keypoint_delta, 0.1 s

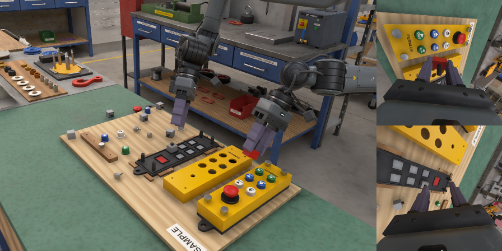R -8 432 837, -18 85 -50, -18 -53 -83, 50. L 191 433 709, -42 85 -32, -74 -53 -42, 35. Base. Camera 565, 2 47 88, 100 -5 0

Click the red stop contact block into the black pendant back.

R500500500500500499500500499 L500500500507505504492495496 B500499493
